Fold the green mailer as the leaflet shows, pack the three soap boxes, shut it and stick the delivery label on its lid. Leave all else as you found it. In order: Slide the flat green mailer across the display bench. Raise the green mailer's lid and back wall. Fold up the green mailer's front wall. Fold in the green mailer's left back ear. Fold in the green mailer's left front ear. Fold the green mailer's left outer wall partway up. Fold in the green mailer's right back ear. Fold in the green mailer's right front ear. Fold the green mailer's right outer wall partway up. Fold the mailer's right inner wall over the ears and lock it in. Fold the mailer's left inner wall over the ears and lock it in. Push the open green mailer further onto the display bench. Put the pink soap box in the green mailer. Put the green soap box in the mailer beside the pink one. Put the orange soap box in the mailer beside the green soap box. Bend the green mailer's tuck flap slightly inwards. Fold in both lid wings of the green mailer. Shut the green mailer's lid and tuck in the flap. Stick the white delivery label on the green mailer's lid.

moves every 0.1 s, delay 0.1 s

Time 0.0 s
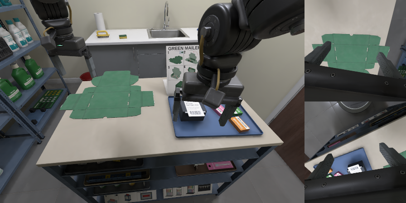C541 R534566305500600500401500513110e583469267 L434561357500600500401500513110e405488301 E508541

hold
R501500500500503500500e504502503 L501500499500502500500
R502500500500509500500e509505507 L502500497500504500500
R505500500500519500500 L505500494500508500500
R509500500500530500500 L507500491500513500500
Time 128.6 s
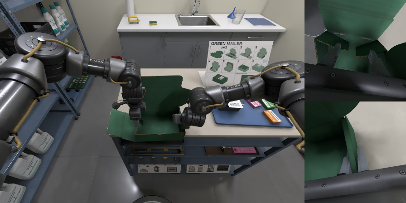C548 R541652351496587550600503504010e597559324 L485640345501600503499497600067e432543328 E500548

R501505503500501498495
R500505503500501500495 L497510500
hold
hold
R499506503
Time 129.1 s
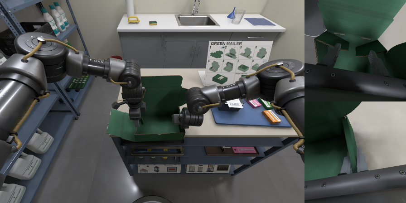C548 R541652352498587550600500504009e596559325 L485640345501600503499497600067e432543328 E500548

R499508503
R500511503500501497500
R500512503500501495500
R500513503500501493500
R501514503500501491500
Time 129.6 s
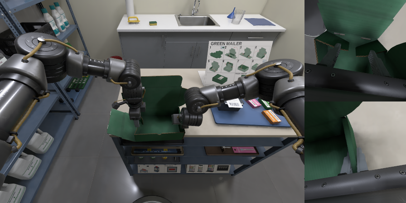C548 R541652352499587550600498505009e594559326 L485640345501600503499497600067e432543329 E500548

R501514503500501489500
R501514503500501487500
R501514503500502486500
R501514503500502486496
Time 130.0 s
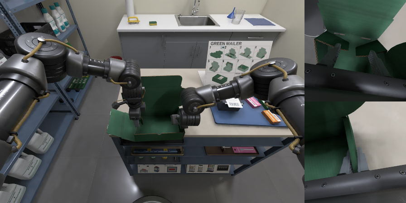C548 R541652352503586550600493506011e590559327 L485640345501600503499497600067e432543329 E500548

R501514502500502486500e455504506
R501513503500502487494e457502505
R500513503500502489500
R500513503500502491493
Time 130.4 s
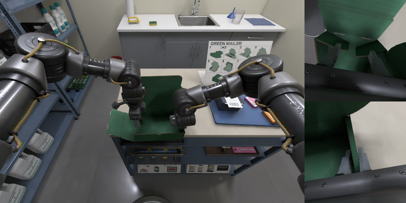C548 R542652352512585551598483505017e581557328 L485640345501600503499497600067e432543329 E500548

R500513502500502493500
hold
hold
R498513503500501498510 L497506500499500501489
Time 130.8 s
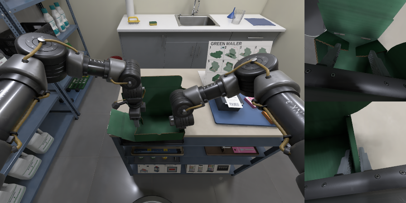C548 R542652352514585551598480505019e579557329 L485640345501600503499497600067e432543329 E500548

R497514504499501502505 L496502499499501501500
R496510505501501508500 L493494497500503500500e493491499
R498510505502502510500 L490487495501506498460e484484497
R499510505503502512500 L483480491503511496460
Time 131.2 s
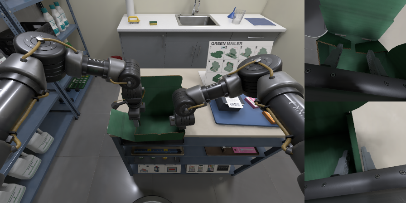C548 R541654351508587548599487507024e586558327 L484639343501600503502497600050e430541328 E500548

R500509505503501512500 L474479486504517493460
R501506505504501508500 L463483483506524491472
R501502505 L457488481507529488500
R500501505 L454493484509532487500
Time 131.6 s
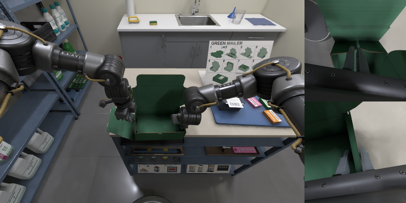C548 R541653351499588547600499505024e593558325 L475631339510599507521491597000e414535324 E500548

R499500504503500501476 L454496489511532487500
R500500502 L456498493512532487500
R501500501 L459500496513532487500e430517448
L463503499514532487500e440517448
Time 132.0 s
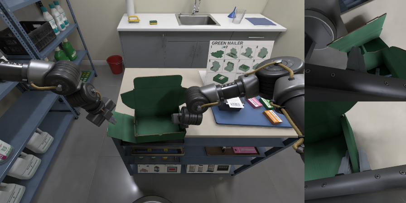C548 R541652351498588548600500505012e595557324 L458629333530594512556472578000e383538308 E500548

L466507501515531487500
R500502501 L473514503517530487500
L482519506518528486500
L494525508518525486500
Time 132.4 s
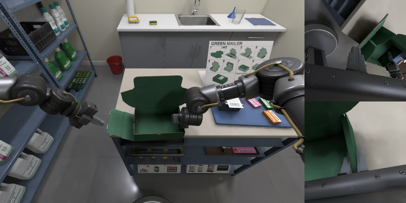C548 R541652352498587549600500505009e595558324 L444632333551585513574449543000e363546290 E500548

L504529509516521487500
L517531509512515488500
L526530508508510489500
L531525507504505491500
